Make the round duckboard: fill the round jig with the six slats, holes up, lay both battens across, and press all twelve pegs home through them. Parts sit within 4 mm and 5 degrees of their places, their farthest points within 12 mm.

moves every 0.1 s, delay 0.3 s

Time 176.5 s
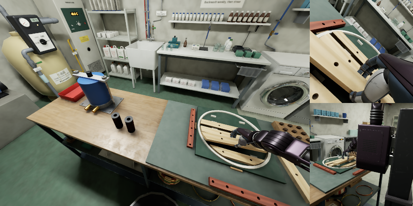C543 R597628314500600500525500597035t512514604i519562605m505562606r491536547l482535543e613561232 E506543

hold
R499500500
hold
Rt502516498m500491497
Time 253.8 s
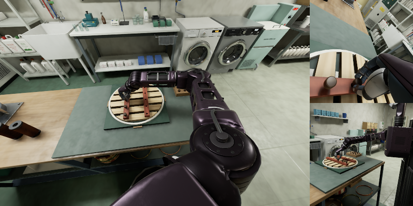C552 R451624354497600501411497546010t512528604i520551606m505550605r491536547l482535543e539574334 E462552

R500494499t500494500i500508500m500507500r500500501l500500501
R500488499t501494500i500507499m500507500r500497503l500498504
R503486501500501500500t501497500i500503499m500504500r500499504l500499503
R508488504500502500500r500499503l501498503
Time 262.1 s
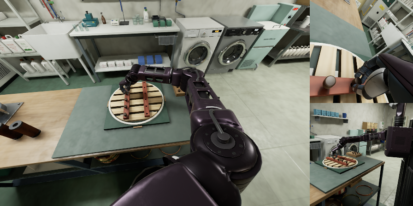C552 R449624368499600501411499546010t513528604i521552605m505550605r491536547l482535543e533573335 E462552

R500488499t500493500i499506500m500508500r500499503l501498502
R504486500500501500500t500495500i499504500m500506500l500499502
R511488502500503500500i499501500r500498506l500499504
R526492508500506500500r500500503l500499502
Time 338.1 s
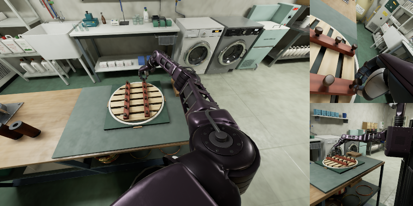C552 R475622399496600497406497534010t511528604i520551605m505550605r492536547l482535543e529575335 E462552

hold
hold
hold
R500501498
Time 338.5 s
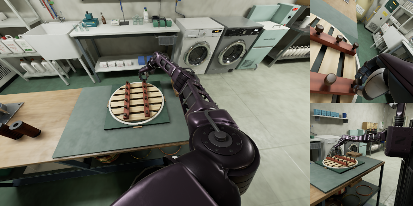C552 R475624399496600498406497534010t511528604i520550605m505550605r492536547l482535543e528576335 E462552

Rt503514495i499493498m500493497
Rt501505499i500498499m500498499
R501500498t500499500i500501500m500501500
Rt500497500i500503500m500503500
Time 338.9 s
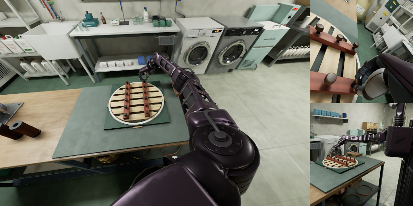C552 R475624399496600498406497534010t511528604i520550605m505550605r492536547l482535543e528576335 E462552

R500499499t500495500i500505500m500505500
R500494499t501494500i499506500m500507500r500498502l500500502
R500488498t501496500m500505500r500497503l500499503
R500485498r500499505l501498505
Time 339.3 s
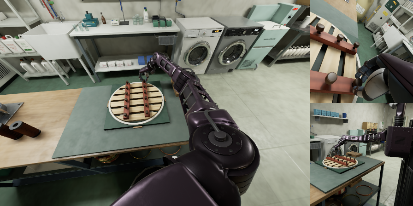C552 R476624399496600497406497534015t511525604i520553605m505553605r492536547l482535543e528576334 E462552

R500485498r500500504l500499503
R499490499r500500503l500500503
hold
Rm501500500r500500502
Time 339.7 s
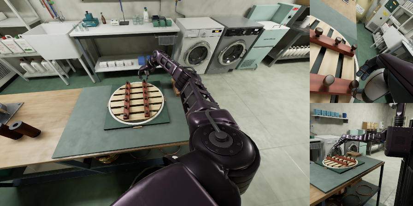C552 R475620399496600497406497534025t512521604i519558605m505558605r492534551l482533547e529575335 E462552

R500499498l501500501
Rr500500502
hold
Rt504502501i501504501m500501501
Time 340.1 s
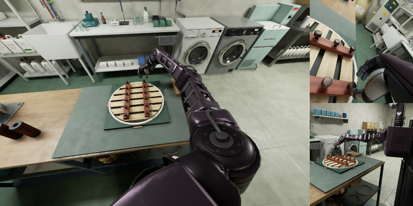C552 R475618399496600497406497534025t512520604i519558605m505558605r492534554l482533549e529574335 E462552

Rt524512498i502516501m500510502r500499506l500500501
Rt540528488i503541493m500536502r499506527l500499511
Rt539543474i502551481m499551494r495540544l494517534
Rt518550464i500539480m498552482r495577527l486553532
Rt496541468m498531483r495576501l482566511
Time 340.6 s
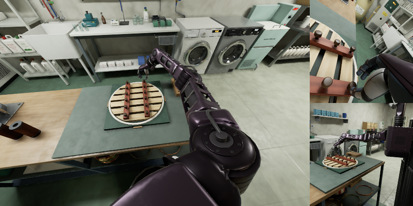C552 R475618399496600497406497534027t520523605i520564606m506561606r492533557l482533550e530574335 E462552

Rt488525480i500508493m499514490l489549491
Rt491510493i500498502m500503498r499515490l497519489
Rt498497504i499463515m500483511r500496503l500503497
Rt498486514i496427501m500435511r502459515l503481510
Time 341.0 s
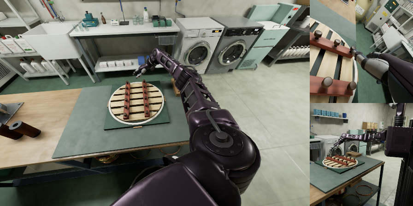C552 R475618399496600497406497534028t558576569i522615587m504620594r487601597l469579588e530574335 E462552

Rt490477519i496429469m500414478r505423495l510446504
Rt481475517i497459455m501435450r505428461l514436477
Ri499489469r504459451l510457459
Rt490490504l506487467
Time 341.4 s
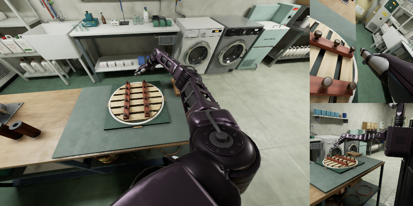C552 R475618399496600497406497534000t549581569i520577600m504598605r486603596l467593580e530574335 E462552

Rt497497500i500500495m500501494l503500488
Rt499498500r500501495l501501496
R502504496500502499500
R506512491501505498500
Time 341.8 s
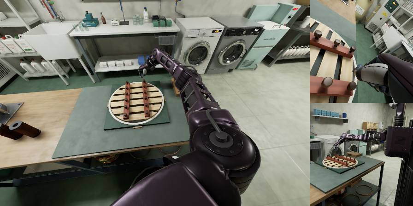C552 R475618399496600497406497534000t530557585i517535556m505533556r492531555l481531550e530574335 E462552

R508518489502507497500t499499500e525507495
R508520489502506497500
R505518492501504498500
R502513496
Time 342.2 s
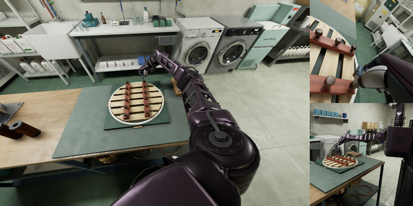C552 R477621397497600498407498537000t530555585i517535553m505534554r492532550l481532546e533576334 E462552

R500510498
R500508499
R500509499
R501512499
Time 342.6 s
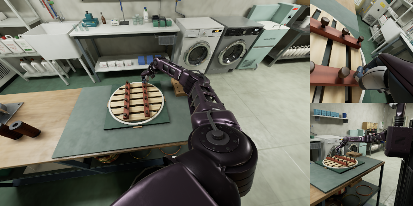C552 R479628395500600500410500543000t529555585i517535553m505534554r492532550l481532546e538578333 E462552

R501515499
R500518499
R500520499
hold
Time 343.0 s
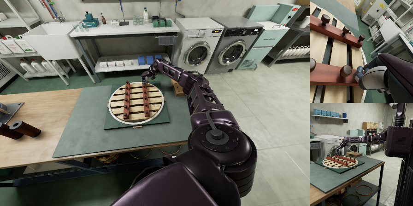C552 R479630396499600501410499543000t529555585i517535553m505533553r492532550l481532546e538579333 E462552

hold
R500510499m500502503
R500500499m500502504
R499489500m500502503
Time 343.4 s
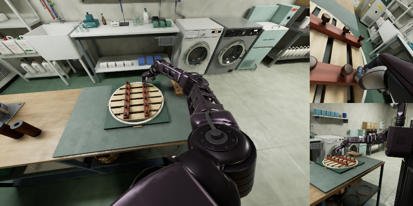C552 R479630397497600502410497543000t529555585i517535553m505533552r492532550l481532546e537580334 E462552

R499481504m500502503
R497482515m500501501
R496490527m500499499
R495497528
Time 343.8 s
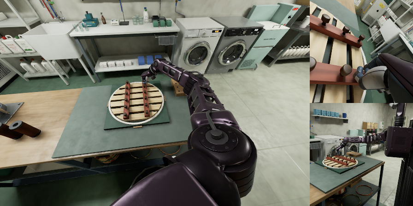C552 R479628395500600500410499543000t529555585i517535553m505534554r492532550l481532546e539579332 E462552

R496499521
R497499510e449476501
Re469484498
hold
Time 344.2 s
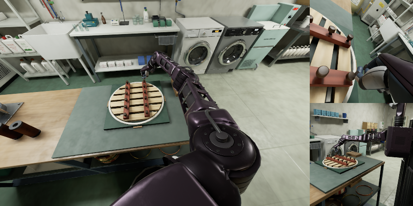C552 R478624404500600499409500542000t529555585i517535553m505534554r492532550l481532546e524574335 E462552

hold
hold
hold
R500499497
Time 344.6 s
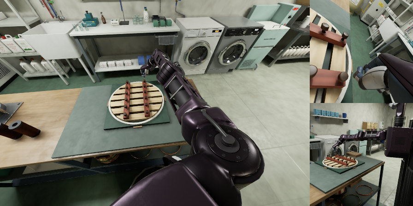C552 R477623407500600500409500542000t529555585i517535553m505534554r492532550l481532546e510567335 E462552

R500499496
R500499497
hold
hold
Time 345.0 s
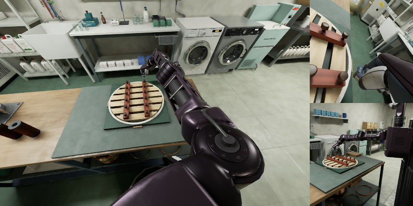C552 R478623407500600500409500542000t529555585i517535553m505534554r492532550l481532546e509567335 E462552

hold
hold
R500500500
R500501500e522517500
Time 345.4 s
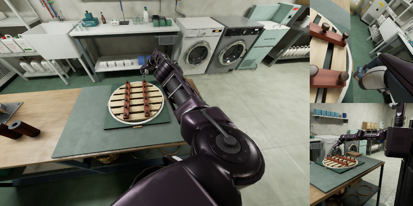C552 R478623407500600500409500542000t529555585i517535553m505534554r492532550l481532546e507565335 E462552

R500501498
hold
hold
hold
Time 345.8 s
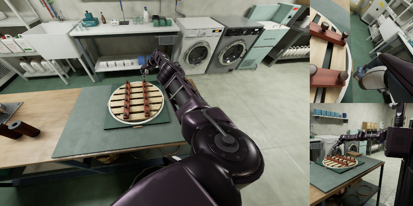C552 R478623407500600500410500543000t529555585i517535553m505534554r492532550l481532546e512568335 E462552

hold
R501498498
R501497497
R502497491501501500500
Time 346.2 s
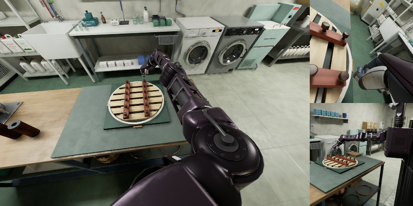C552 R477623407500600499409500542000t529555585i517535553m505534554r492532550l481532546e513569336 E462552

R503498484
R503499478
R503500476
R502502473
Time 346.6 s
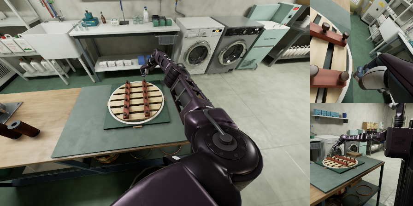C552 R478623406500600500410500543000t529555585i517535553m505534554r492532550l481532546e520572336 E462552

R502505478
R501508488500499501500
R500509497
R499509500
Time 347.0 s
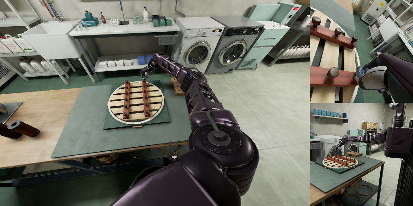C552 R479623397501600501410500543000t529555585i517535553m505534554r492532550l481532546e537577333 E462552

R498508499
R499507499
R500508499
R500512499
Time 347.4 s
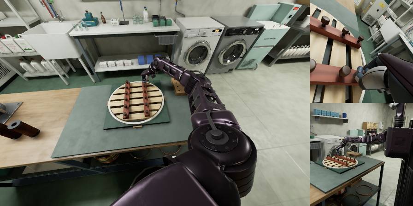C552 R479627395500600501410500543000t529555585i517535553m505534554r492532550l481532546e539578332 E462552

R501515499
R501519499m500501501
R501520499
hold
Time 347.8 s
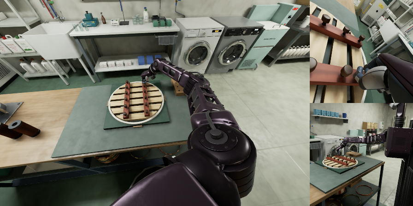C552 R479628396498600502410498543000t529555585i517535553m505533553r492532550l481532546e538580333 E462552

R500519500
hold
hold
R501510499m499502503
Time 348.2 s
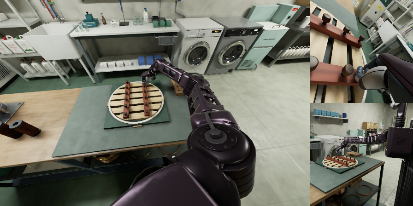C552 R478629397497600503410496543000t529555585i517535553m505532551r492532550l481532546e538581334 E462552

R501500500m499503504
R500489501
R499480504m500503504
R497481516m501501502
R496490529m501499499
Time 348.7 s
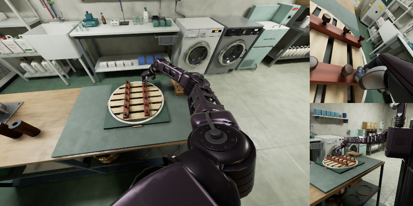C552 R479628396498600502410497543000t529555585i517535553m504533552r492532550l481532546e539580333 E462552

R495498530
R496500521
R498501509m500499499
R499502501
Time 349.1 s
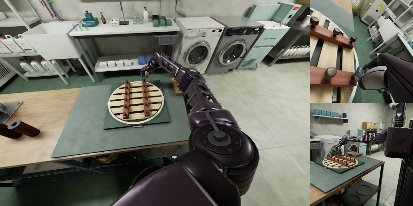C552 R478622402499600500410499543000t529554585i517535553m505535555r492532550l481532546e530576335 E462552

hold
hold
hold
hold
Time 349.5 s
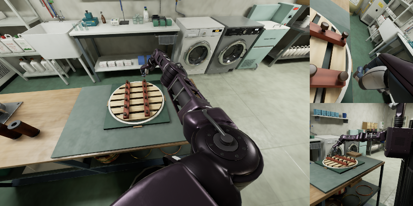C552 R478623407499600500410499543000t529554585i517535553m505534554r492532550l481532546e514569336 E462552

hold
R500498498
R501496497
R502496491
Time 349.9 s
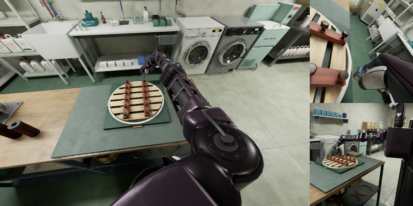C552 R477624407500600501410499543000t529554585i517535553m505534554r492532550l481532546e513569335 E462552

R503498482
R503499476
R503499471
R503499461
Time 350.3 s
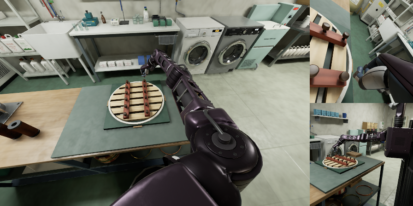C552 R478623406500600501410500543000t529555585i517535553m505534554r492532550l481532546e520572335 E462552

R505499451
R505500454
R503503466499500500500
R501507482
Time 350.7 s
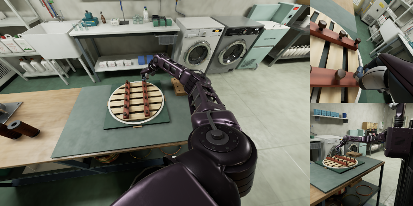C552 R479623393500600501410500543000t529554585i517535553m505534554r492532550l481532546e539578332 E462552

R499509493
R499509498
R499508499
R500508500
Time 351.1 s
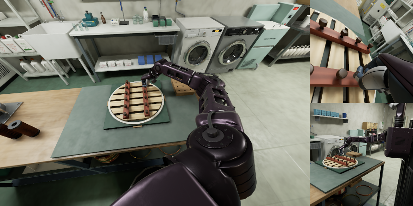C552 R481625381500600501410500543000t529554585i517535553m505534554r492532550l481532546e552578329 E462552

R500508500
R501510499
R501513499
R501516500
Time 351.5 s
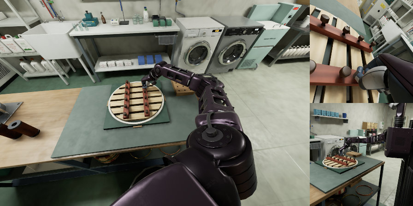C552 R481628382500600501410499543000t529554585i517535553m505534553r492532550l481532546e551579329 E462552

R500515500m500501501
R500512499
R501512499m500501502
hold
